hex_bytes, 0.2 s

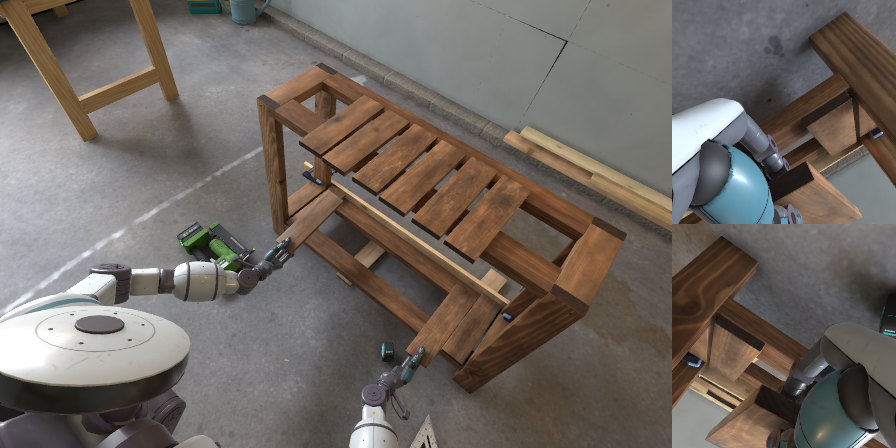R 377 1332 433, 62 -37 69, 25 93 28, 14, tips 21 40 153, 31 73 154, 6 74 154. L -118 1330 875, 62 -38 69, -26 -92 -29, 14, tips 22 -39 153, 29 -72 154, 5 -74 153. Base. Camera 1585, 5 80 59, 100 -6 0

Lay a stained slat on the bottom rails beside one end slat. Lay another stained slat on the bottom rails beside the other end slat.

7F69FF8E37C07F97FFFFF8008008008008008008008008007FD6088D08427FE7FCFFF800800800800800800800800800800800800
